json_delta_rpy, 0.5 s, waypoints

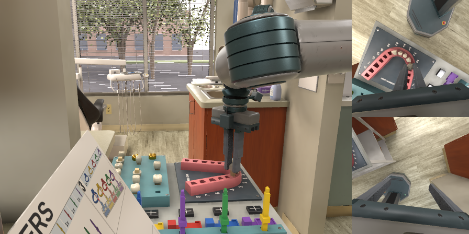R 477 -213 228, 0 0 -100, 0 -100 0, 128. L 445 274 33, 0 0 -100, -93 37 0, 18. Base. Camera 246 1055 374, 42 -87 -24, -90 -44 0

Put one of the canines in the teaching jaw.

{"right": {"position": {"x": -0.1, "y": 0.0, "z": 0.0}, "rotation": {"roll": 0.0, "pitch": -0.1, "yaw": 0.0}}, "left": {"position": {"x": -0.4, "y": 0.3, "z": -14.3}, "grip": 0.09}}
